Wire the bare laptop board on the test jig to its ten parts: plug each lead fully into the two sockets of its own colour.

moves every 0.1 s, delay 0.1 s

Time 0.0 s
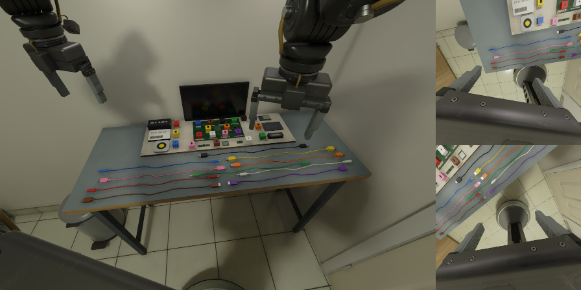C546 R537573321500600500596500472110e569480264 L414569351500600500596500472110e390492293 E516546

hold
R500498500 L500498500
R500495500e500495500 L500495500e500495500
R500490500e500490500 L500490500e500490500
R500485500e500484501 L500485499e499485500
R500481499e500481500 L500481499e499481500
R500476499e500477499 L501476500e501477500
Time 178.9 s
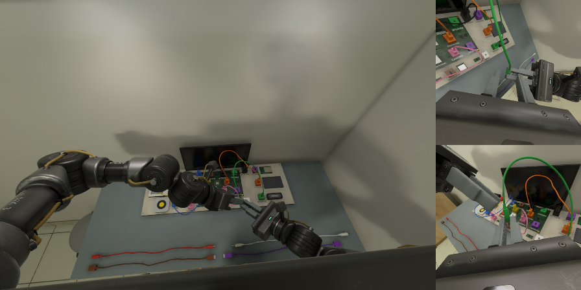C553 R525664302434537565570502571010e631626242 L520657303570570514562450440034e407606302 E495552

L510510502
L508507502
hold
hold
hold
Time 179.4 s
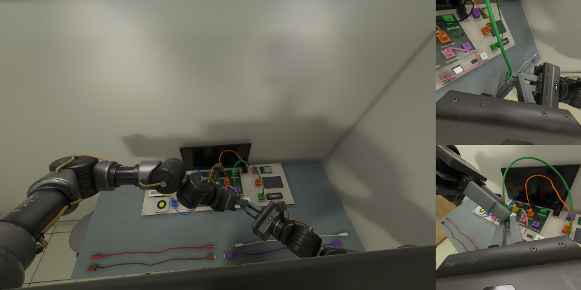C553 R525664302434537565570502571010e631626242 L524661304570570514562450440034e411609301 E495552

hold
L500500500500500500466
hold
hold
hold
hold
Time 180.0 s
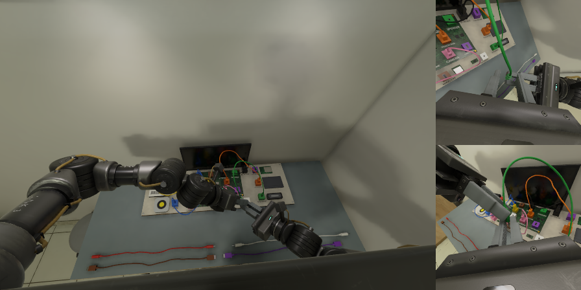C553 R525664302434537565570502571010e631626242 L524661304570570514562450440034e412609301 E495552

hold
hold
hold
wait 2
R500500500500500500520
hold
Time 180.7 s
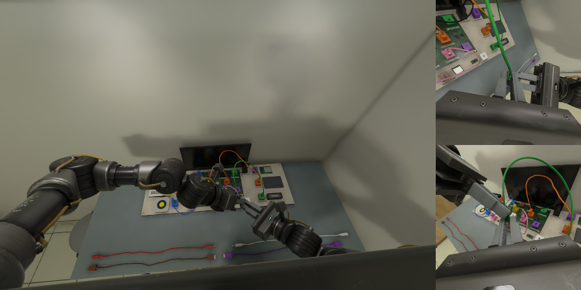C553 R525664302433537565570502571010e631626242 L524661304570570514562450440009e412609301 E495552

hold
hold
hold
hold
R504499498
R514495495
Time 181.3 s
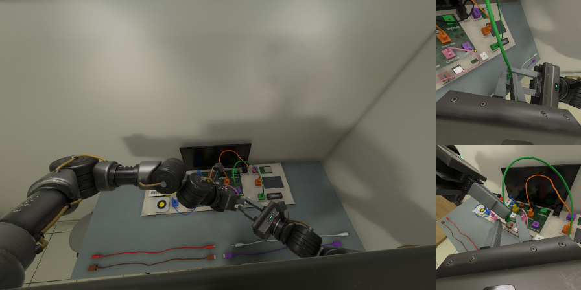C553 R525664302433537565570502571030e631626242 L524661304570570514562450440009e412609301 E495552

R524492496499500497500
R530493502495499491500
R528496509492499486500 L500500504502500500500
R521499512490501484500 L500501517506499500500
R512501511490502483500 L500503531512497499500
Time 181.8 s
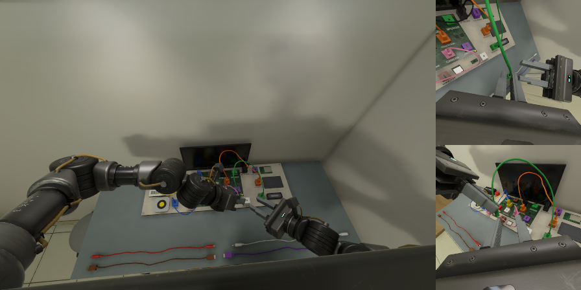C553 R536662303437548561570499572030e640615245 L524661304570570514562451439009e411610301 E495552

R508501510489503484500 L500505541518495499500e497510492
R506500508490503486500 L500508547521493500500e500513491
R506500507491502489500 L500511552522491503500e508514492
R505501507493501492500 L500515553519488507500e518513496
R505502508494501495500 L500520553514486512500e529508502
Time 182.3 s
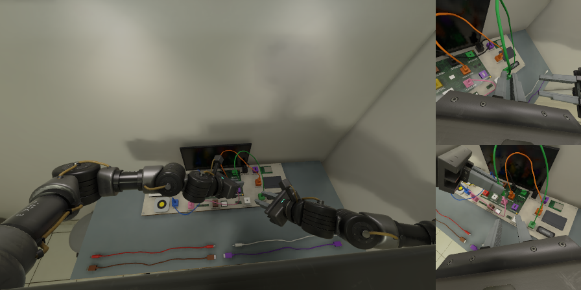C553 R541662307455572553572494569030e640611261 L525664325567563540568469433009e412614298 E495552

R505503507494501497500 L500525551507486514500e537503507
R505502508494500498500 L501529545501489515500
R505502509494500499500 L500532537496492514500
R504503509494500500500 L500533529494495513500
R503503507494500500500 L499533522493497510500
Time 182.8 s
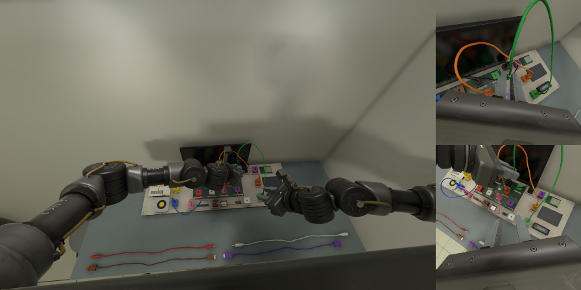C553 R543662311460579547572496569030e639601277 L525677348543570557584493446009e429616300 E495552

R501501504 L499532516494499508500
R500500501 L499529510495499506500
L500523506
L500517503499500501500
L499510502e507499500
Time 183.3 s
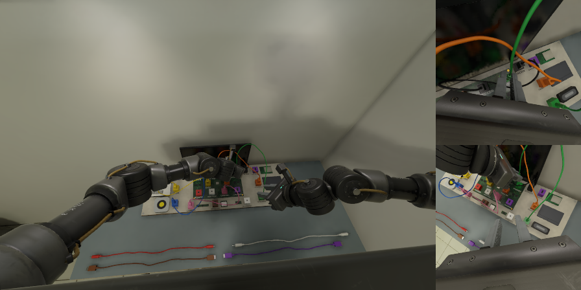C553 R544663313460581542572500569030e638598281 L525692356531580551586500448009e444617299 E495552

Le503498502
hold
hold
hold
L500500500
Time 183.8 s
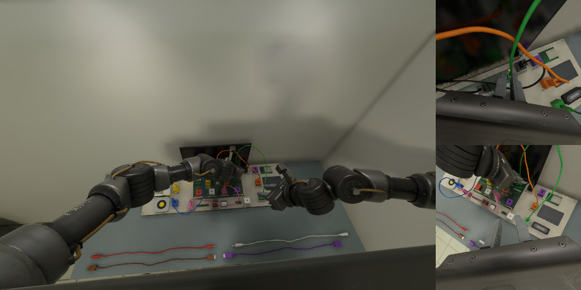C553 R544663313460581542572500569030e638598281 L525695357531580551585500448009e445617299 E495552

L500499500
L500493500501502502500
L499486499502504503500
L499482498502504503500
L500483496
L501494495
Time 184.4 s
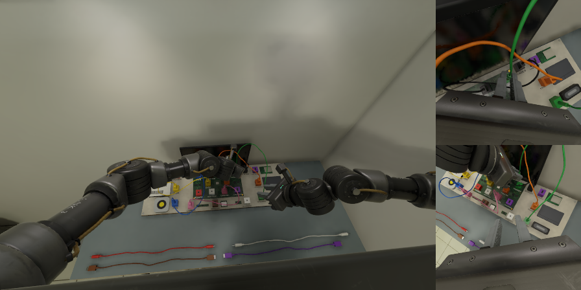C553 R544663313460581542572500569030e638598281 L525689356531580552583504444009e443615300 E495552

L501508495
L500518496
L500520499
L500517499
L500511500
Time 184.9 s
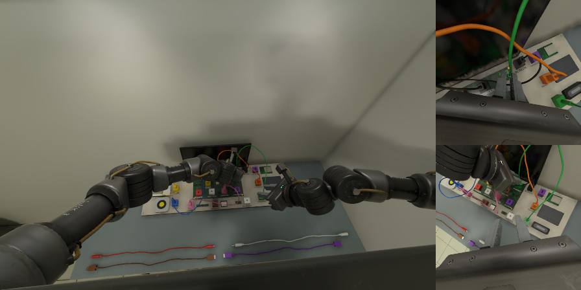C553 R544663313460581542572500569030e638598281 L525695355531580551583504445009e444617299 E495552

L500505501
L499502504
L499500505
L498500506
L499500504
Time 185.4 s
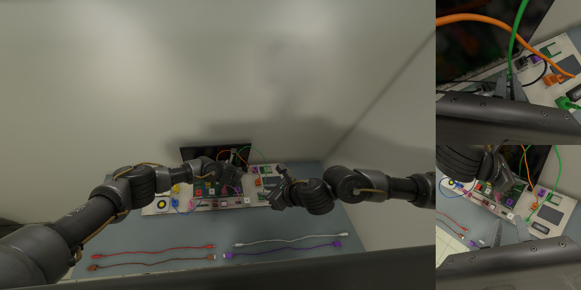C553 R544663313460581542572500569030e638598281 L525697356531580552583504444009e446618298 E495552

L500501501e502497503
L500503500499500500500e503498502
L500505500e504500500
L500505500
hold
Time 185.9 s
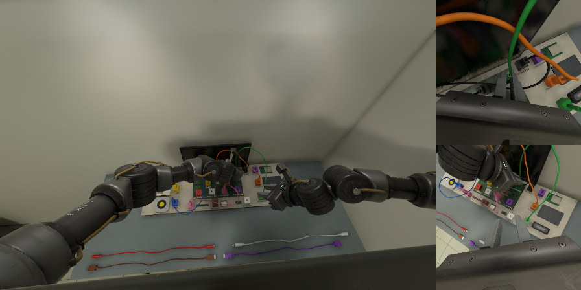C553 R544663314460581542572500569030e638598282 L525698357531580551583503444009e447617299 E495552

hold
hold
L499504500
L499506500
L499507500
L499508500499500501500
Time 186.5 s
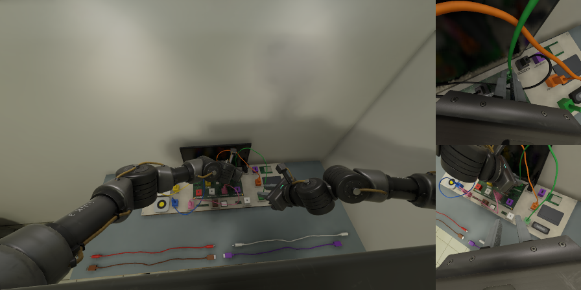C553 R544663314460581542572500569030e638598282 L525699357531580551583503444009e448617298 E495552

L499510500
L499512500498500501500
L499511500
hold
hold
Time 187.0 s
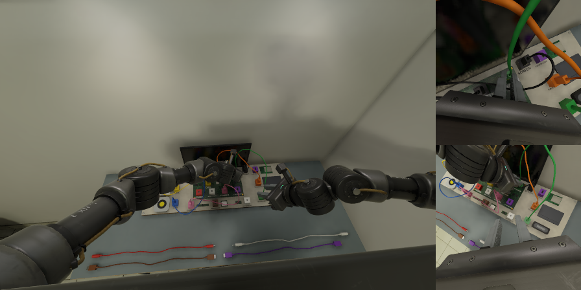C553 R544663314460581543572500569030e639598282 L525701358531580551583503444009e450618299 E495552

hold
L499505500500500501500
L499501500
L500500500500500500500
hold
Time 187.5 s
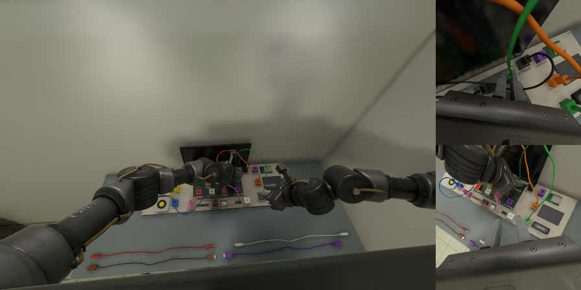C553 R544663314460581542572500569030e638598282 L525700357531580551583503445009e449618298 E495552

hold
L500499500500500500520
hold
hold
hold
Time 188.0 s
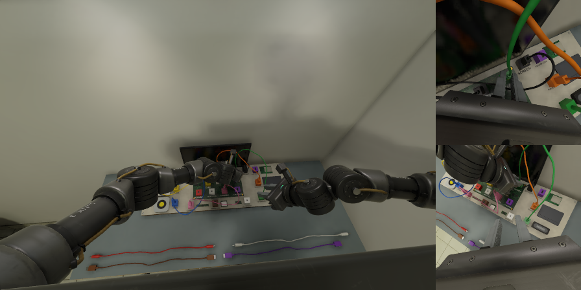C553 R544663313460581542572500569030e638598281 L525700357531580551583503444019e448618297 E495552

R499500499500498500500 L499499499
R499502496502491497500 L498495497
R499505493504482494500 L496488494
R498507490506472492500 L493479491
R497508488507465490500 L491471488e473493507
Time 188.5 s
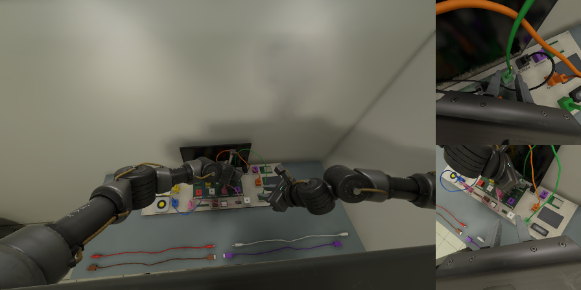C553 R544664312458582539563495577030e639598281 L524698356531580551583503445029e446618298 E495552

R497508488509461490500e498493508 L488463487501502499500e468490508
R497509487509459490500 L485458488500503497500e463489507
R498509488510459490500 L480456488500504495500e456489505
R497508488511458491500 L476455489500505493500e452488502
R498509488511457492500 L470455488499503492500e449488499
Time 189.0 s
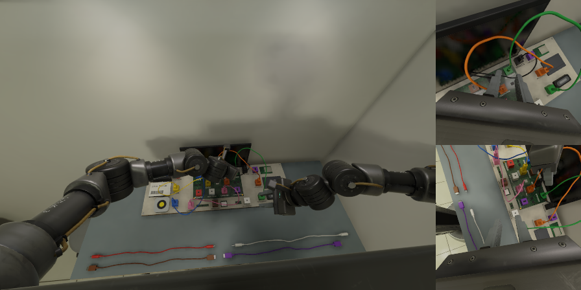C553 R542669306452585521499476597030e638596284 L517679349536579550581500442029e428614302 E495552

R497509488512457493500 L465455489498500492500e451486497
R497510487513458495500 L461460489498498497500e460483499
R497510486515457496500 L460464490499496502500e470479503
R498511486517459498500 L463472492500496506500
R497512485518460500500 L467478494500497508500
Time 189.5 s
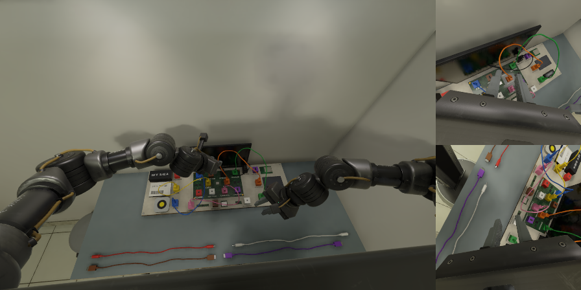C553 R541673300453588504432461562030e634596289 L500658344541576549581493442029e407606302 E495552

R498512484519463501500 L472484495500499508500
R497512485521466503500 L476488496500499507500
R497512486521471504500 L486494497
R497512486521474504500 L495498499500500502500
R497511487521475505500
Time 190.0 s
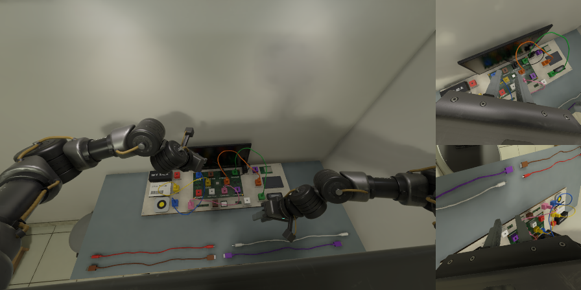C553 R539680292449586503414449495030e635601284 L486650342532580551583503444029e402597305 E495552

R497511488521476506500
R497512488521475506500
R497512487522473506500
R497513487523470506500
R496514487524468507500e501505492
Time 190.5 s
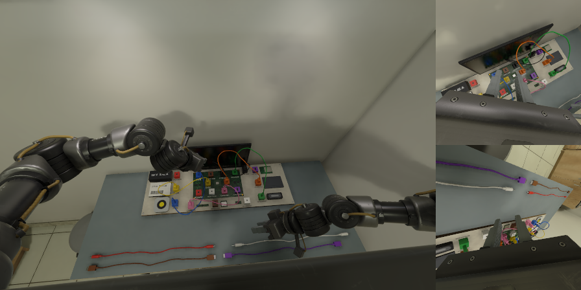C553 R537686286439579509433454442030e638606272 L486650342531580551583504444029e402597305 E495552

R495516487525466508500e497506497
R495517488525466509500e495507500
R495517489523468509500
R495517490521471509500
R494518492516478507500
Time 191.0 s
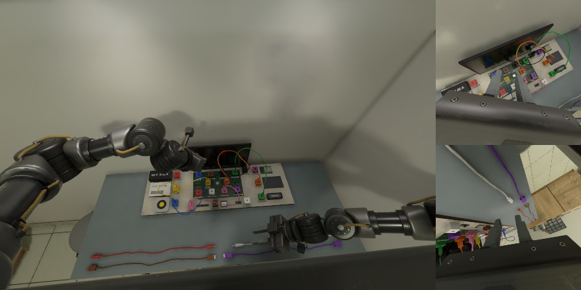C553 R535694279426567500484483403030e637610270 L486650342531580551583503444029e402597305 E495552

R495519494511486505500
R496513496506493502500
R498506498
R500502500500500500500
R500501500
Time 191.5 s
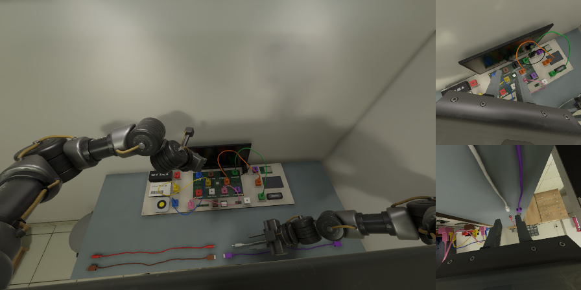C553 R533701277421562494508500400030e632614272 L486650342531580551583503444029e402597305 E495552

hold
hold
hold
R493506499500500500490
R486513499
R481517499
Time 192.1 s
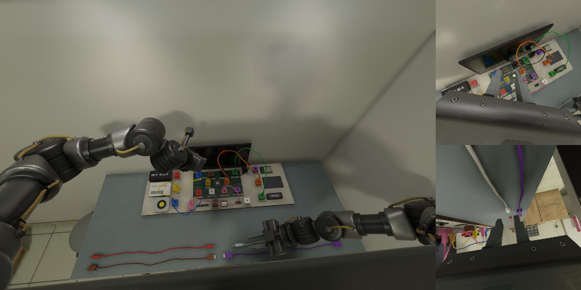C553 R531703277421561494508500400019e632615272 L486650342531580551583504444029e402597305 E495552

R482517499
R484515499
R487511499
R491507499
R495504499
